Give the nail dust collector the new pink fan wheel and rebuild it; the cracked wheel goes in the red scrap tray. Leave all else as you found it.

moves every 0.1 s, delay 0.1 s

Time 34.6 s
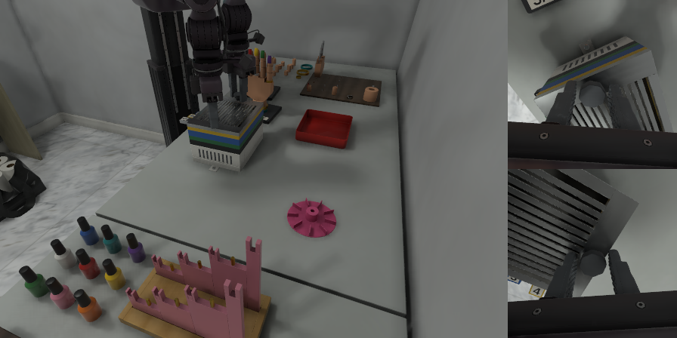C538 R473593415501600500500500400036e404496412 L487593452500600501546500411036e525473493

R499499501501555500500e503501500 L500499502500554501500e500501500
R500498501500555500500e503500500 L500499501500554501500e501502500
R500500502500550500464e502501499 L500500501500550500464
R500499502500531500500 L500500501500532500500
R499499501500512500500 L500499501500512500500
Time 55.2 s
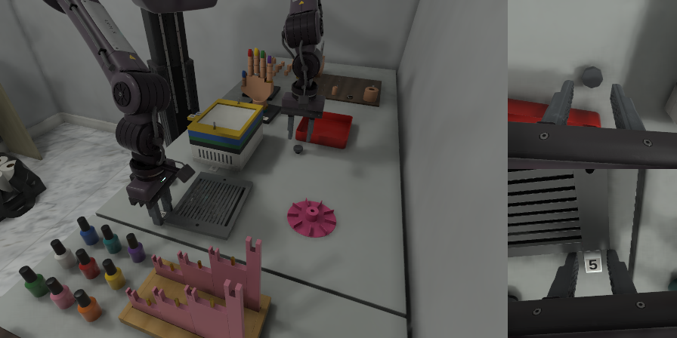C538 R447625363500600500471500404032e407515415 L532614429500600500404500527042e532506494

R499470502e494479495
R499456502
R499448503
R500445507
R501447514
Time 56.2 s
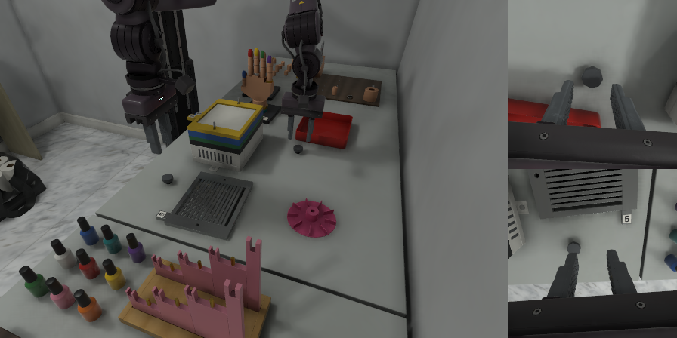C538 R449589387500600500469500405032e385491412 L532614429500600500404500527042e531506494

R508500556500501500500
R508500556501502500500e505500500
R508499556e507499499
R508499556500501500500
R507500554500501500500
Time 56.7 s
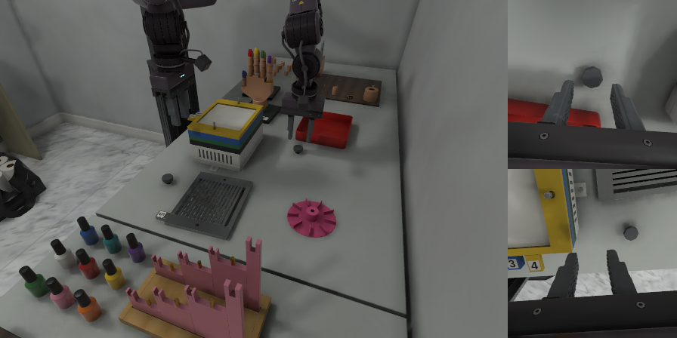C538 R454589417500600500466500406032e385492412 L532614429500600500404500527042e531505494

R505501545
R505502533501501500500
R503511521
R501519511
R500520504
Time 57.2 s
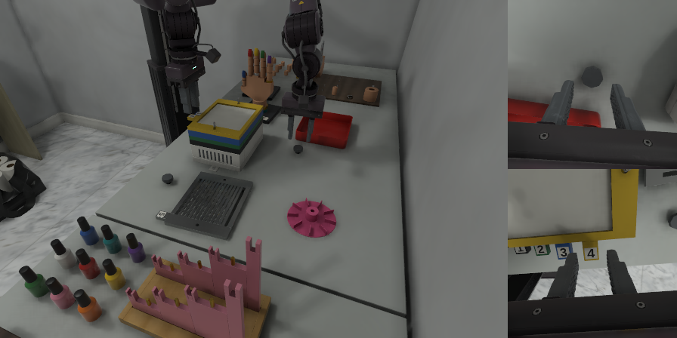C538 R456594432500600500465500406032e391496411 L532614429500600500404500527042e531505494

R499517502
R499510501
hold
hold
R500499502499500500468
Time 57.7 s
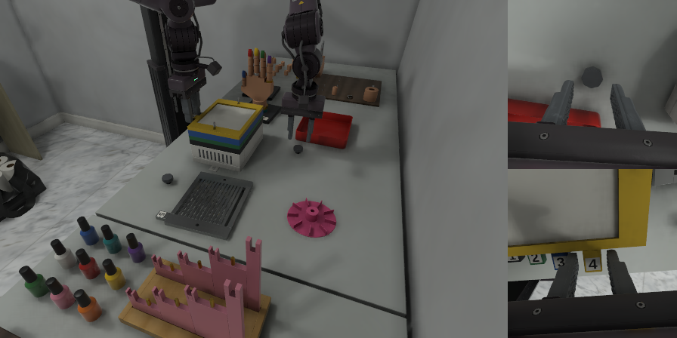C538 R456599432500600501465501406032e392499411 L532614429500600500404500527042e531505494

hold
R500500501500500500500
hold
hold
hold
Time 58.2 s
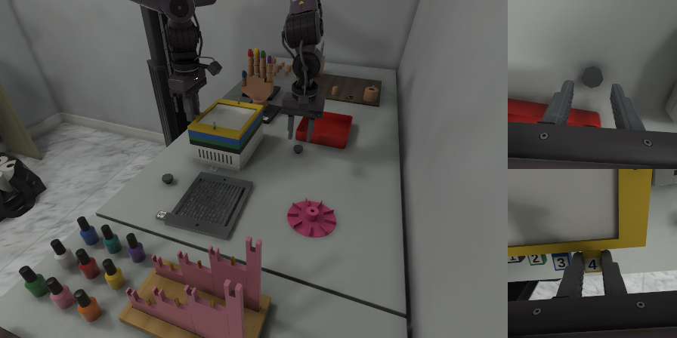C538 R456599432500600500465500406019e392499411 L532614429500600500404500527042e531505494

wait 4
R500500500
hold
hold
hold
R499488501
R499477501
R500471501
R500472500e501481501
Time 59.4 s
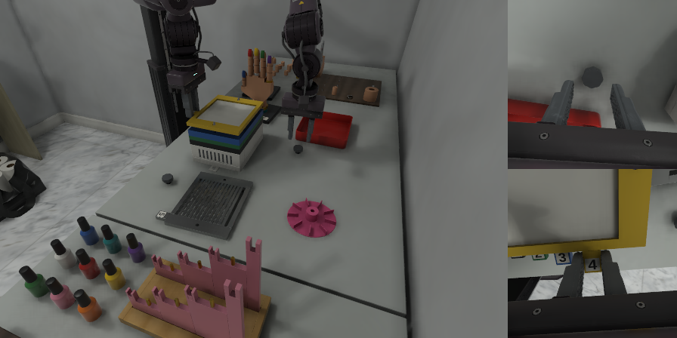C538 R456593432500600500465500406019e390495411 L532614429500600500404500527042e531505494

R500479496e501477501
R499487489
R497494476500501500500
R496498464
R494500454500502500500
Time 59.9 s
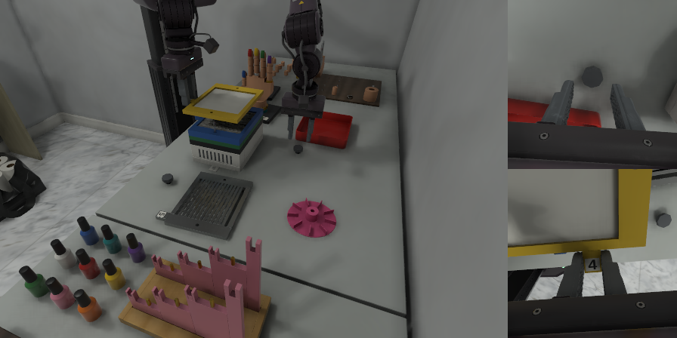C538 R455585424500600500464500407019e387489412 L532614429500600500404500527042e531505494

R494500449
R494500447499502500500e498499500
R494500447499502500500e505496500
R494500447
R494501448499502499500
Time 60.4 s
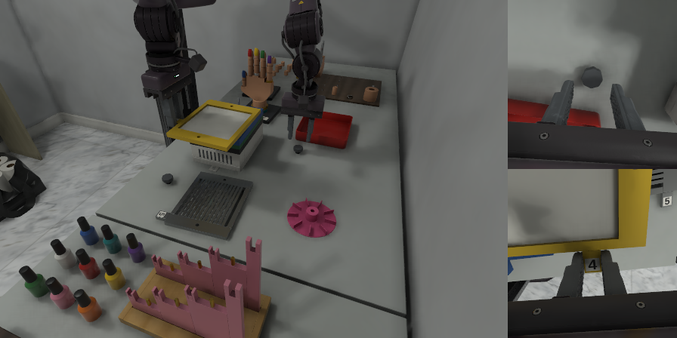C538 R452585395500600501461500408019e386488412 L532614429500600500404500527042e531505494

R495511453
R495524461499501500500
R497537477
R499545492
R500548501
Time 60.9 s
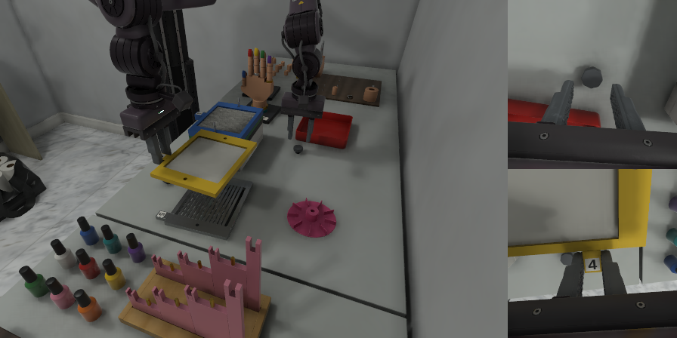C538 R449598374500600500460500409019e394497411 L532614429500600500404500527042e531505494

R500547503
R500540503
R500530502
R500515502
hold
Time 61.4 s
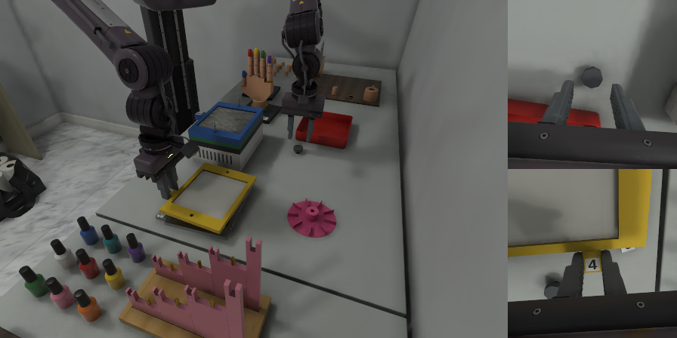C538 R449620374500600500460500408019e400508413 L532614429500600500404500527042e531505494

hold
hold
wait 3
R500498502
hold
hold
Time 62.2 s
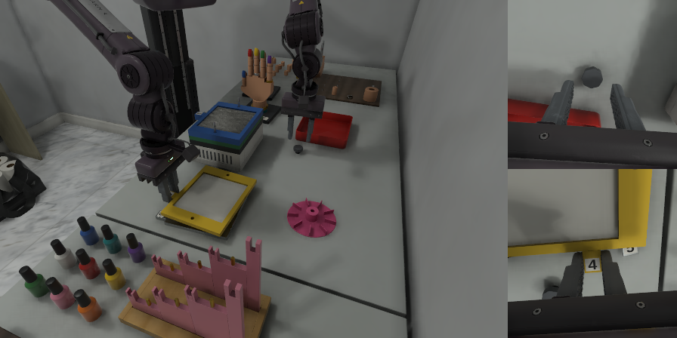C538 R450620374500600500460500408019e399508413 L532614429500600500404500527042e531505494

hold
R499502502
R499505502
R499505502
R499504502500500500513
R499502502
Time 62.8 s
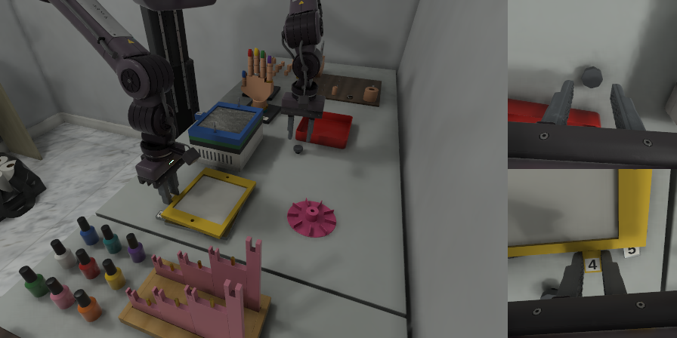C538 R449622374500600500460500409019e400510413 L532614429500600500404500527042e531505494

hold
hold
R500497502
R500486502
R500472501
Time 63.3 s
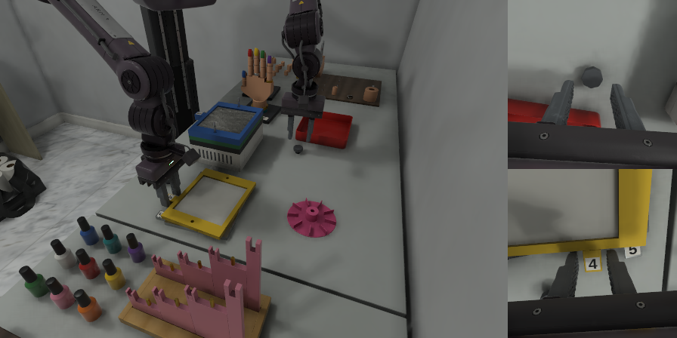C538 R449621375500600500460500409032e399509413 L532614429500600500404500527042e531505494

R500458502e492476496
R500450504e490471497
R501449512
R503455522
R505468535501499500500
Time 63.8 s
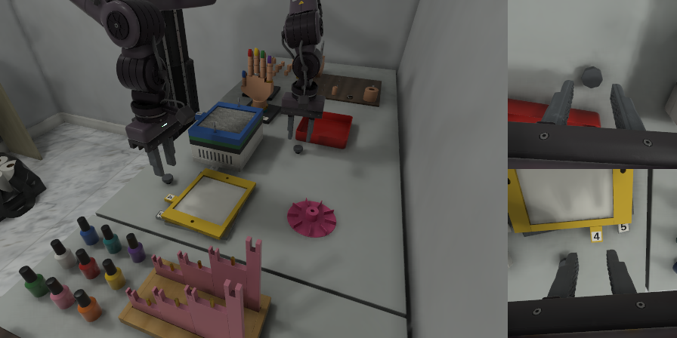C538 R450596379500600500460500409032e390495411 L532614429500600500404500527042e531505494

R507482546
R508493552500499501500
R508497554500498500500e500498500
R508499554
R508499553500499500500
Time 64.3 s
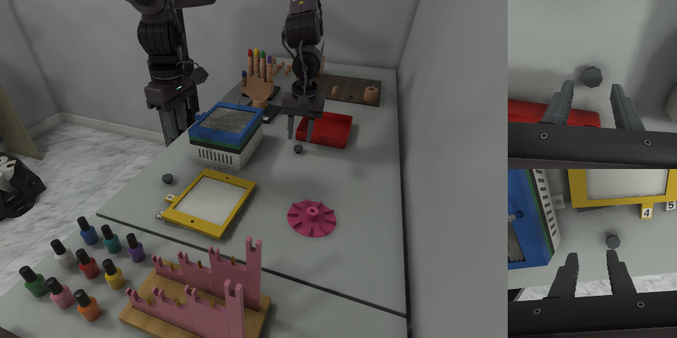C538 R454591406500600500462500408032e386492412 L532614429500600500404500527042e531505494

R508500554
R509500554501498500500
R508500551
R507500548e522502500 Le497502497
R505503539500499500500
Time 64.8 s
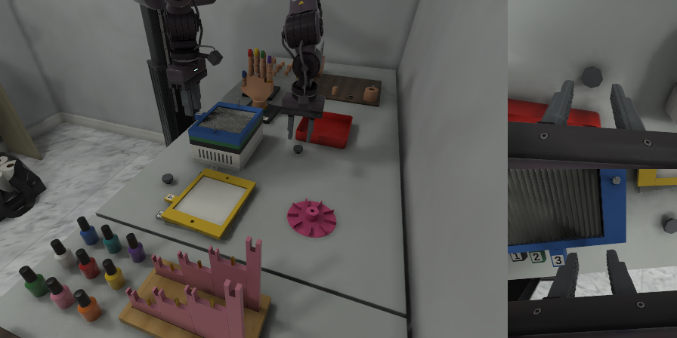C538 R458592434500600500464500407032e394495411 L532614429500600500404500527042e531505494

R504507527
R502516515
R500523506
R499523502
R499517501
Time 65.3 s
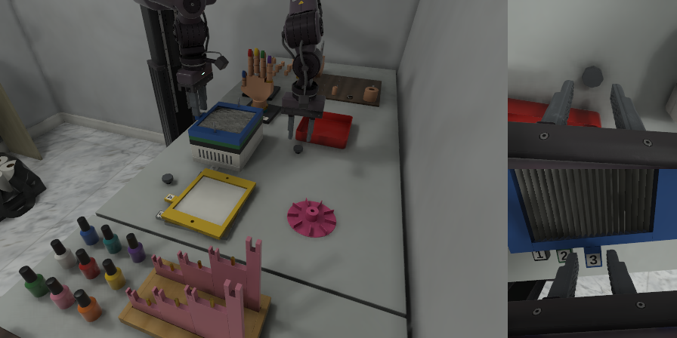C538 R459601441500600500465500406032e399501412 L532614429500600500404500527042e531505494

R500509501
hold
hold
R499499501500500500468
hold
hold
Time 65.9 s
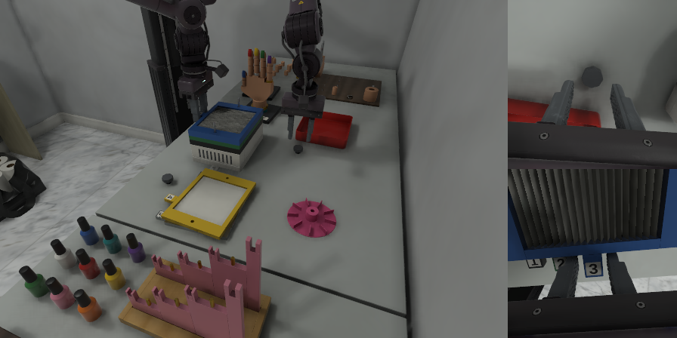C538 R459603441500600500465500406032e399502412 L532614429500600500404500527042e531505494

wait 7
R500500501
hold
hold
R500489501
R500477501
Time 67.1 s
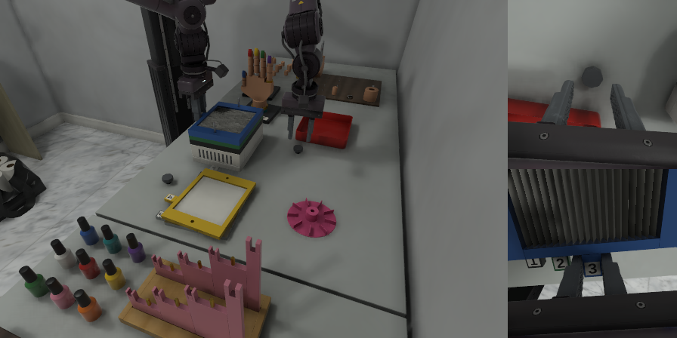C538 R459602441500600500465500406019e399501412 L532614429500600500404500527042e531505494

R500470501e498482499
R499469501e498482499
R500471500e498479500
R500476498e500476501
R499485492
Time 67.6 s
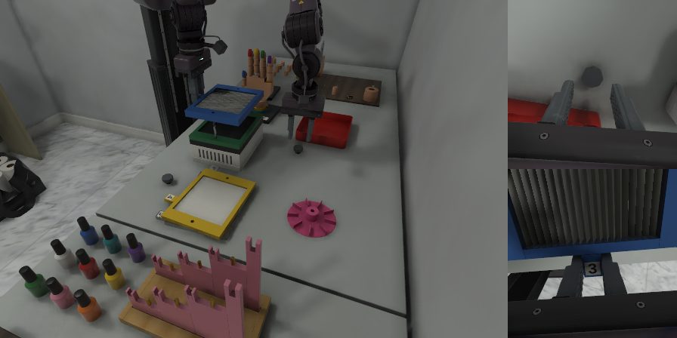C538 R459587441500600500465500406019e397490412 L532614429500600500404500527042e531505494

R498492484500499500500
R496497471
R494499459500499500500
R493500451
R494500448499498499500e489495501
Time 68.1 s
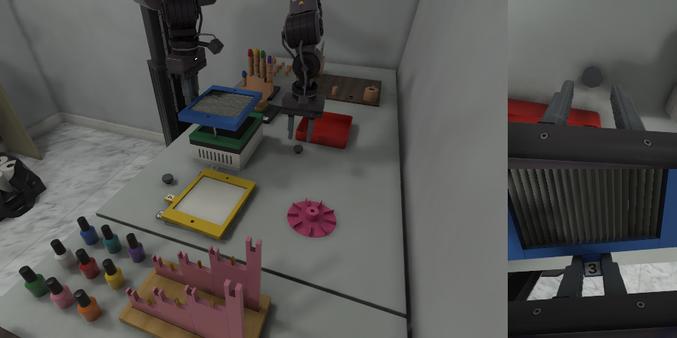C538 R457585422499600501466501406019e390488412 L532614429500600500404500527042e531505494

R494500448
R494499448499499500500
R494499448499499500500
R494501449499498500500
R494509452
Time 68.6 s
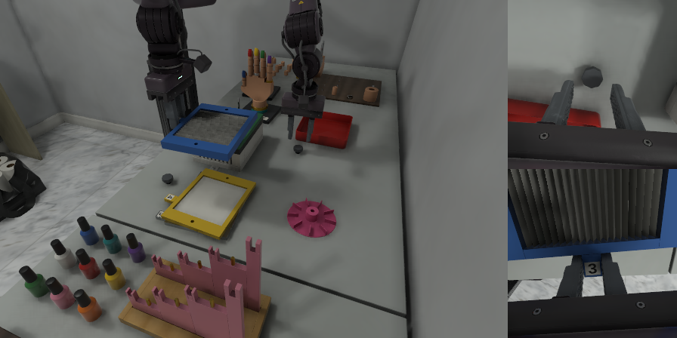C538 R454586393500600501469501405019e388487412 L532614429500600500404500527042e531505494

R495518458499499500500
R496531473
R498542489
R499547498
R500545501
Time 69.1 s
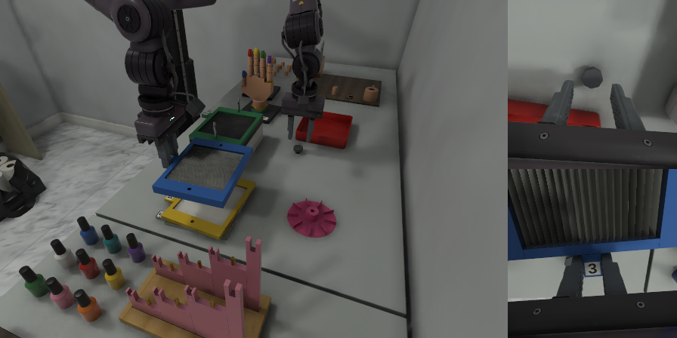C538 R452604379499600500470500405019e395498411 L532614429500600500404500527042e531505494

R500538503
R500529503
R501515502
hold
hold
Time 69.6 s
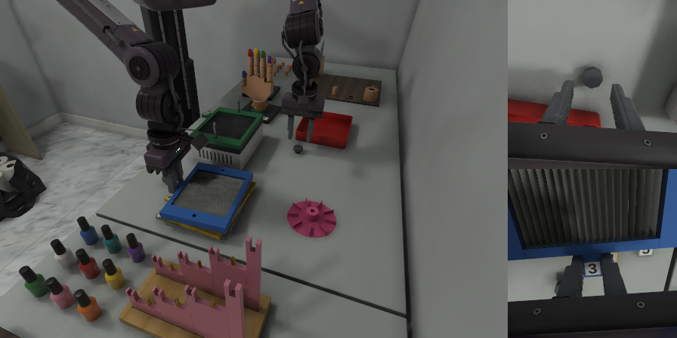C538 R452618379500600500470500404019e399506412 L532614429500600500404500527042e531505494

hold
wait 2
R499504502
R498509502501500500513
R498507502
hold
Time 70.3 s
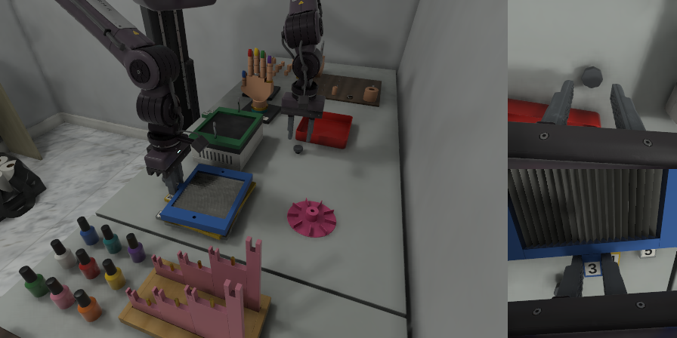C538 R452620380500600501470501405019e400507413 L532614429500600500404500527042e531505494

hold
hold
hold
R500497502
R500486502
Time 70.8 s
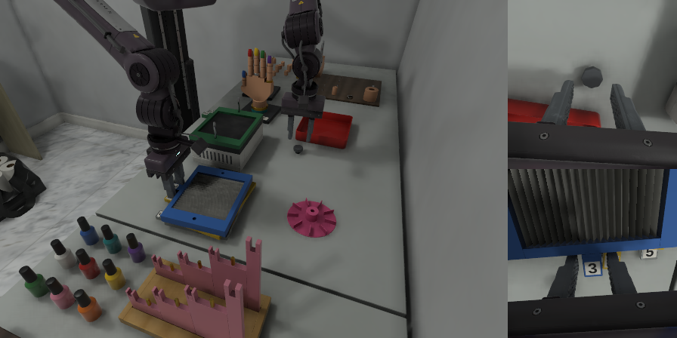C538 R451620380500600501470501404032e399507413 L532614429500600500404500527042e531505494

R500473502e496485498
R501461504e493476498
R501455509
R503458523500500500500
R505468536500501500500
